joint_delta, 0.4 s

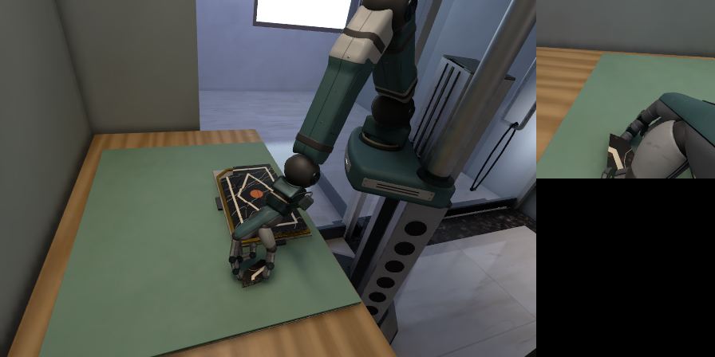R joints -59 37 120 -21 56, 326 505 30, -26 54 -80, 95 28 -12, 22, tips 15 21 124, 16 72 125, 6 44 66. Torso joints 629. Base. Camera 261 866 515, 13 -82 -56, -97 -23 11

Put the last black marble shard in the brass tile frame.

R494493422679305485t501508499i501490498m500501497 B500500500
